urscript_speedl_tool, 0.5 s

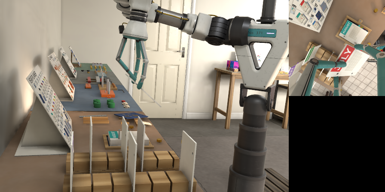R -49 158 1048, -12 99 -3, 97 12 19, 88, tips 0 23 184, 57 30 202, -57 30 202. Base. Camera 1222, 1 19 98, 100 -6 0

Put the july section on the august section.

speedl(in_tool([0.112, -0.028, 0.176, -0.72, 0.00, 0.00]), a=5)
rq_move(148)
set_thumb([0.000, 0.000, 0.000])
set_index([0.000, 0.000, 0.000])
set_middle([0.000, 0.000, 0.000])
set_base([0.000, 0.000, 0.000])
